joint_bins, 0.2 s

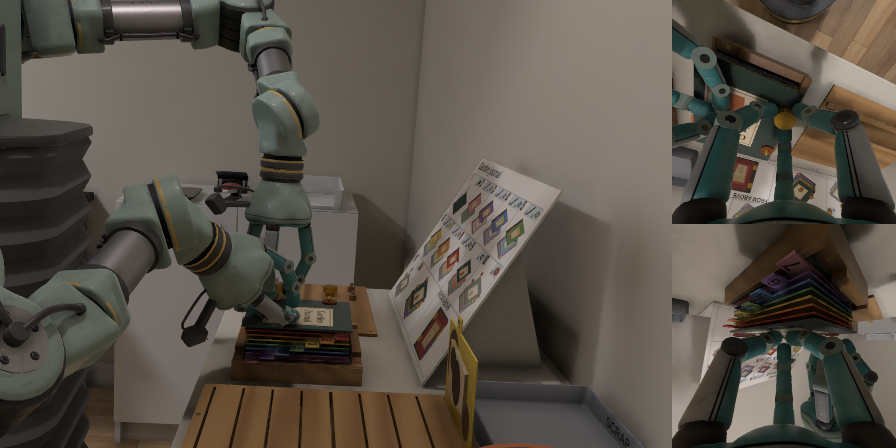R joints 32 31 -61 126 35 -74 -4, 468 -4 889, 62 53 -58, -35 85 40, 6, tips 0 -11 147, 10 6 146, -9 5 146. L joints 101 20 -123 105 -105 68 -161, 454 81 894, -2 -2 -100, -73 68 0, 21, tips 0 20 146, 16 -8 146, -16 -8 146. Torso joints 401. Base. Camera 414 -905 1168, 12 98 -18, 99 -11 6

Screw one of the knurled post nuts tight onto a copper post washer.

128 128 128 128 128 128 128 18 128 128 128 128 128 128 128 128 128 128 129 129 129 127 129 136 44 128 131 129 131 126 129 124 126 129 128 128 128 128
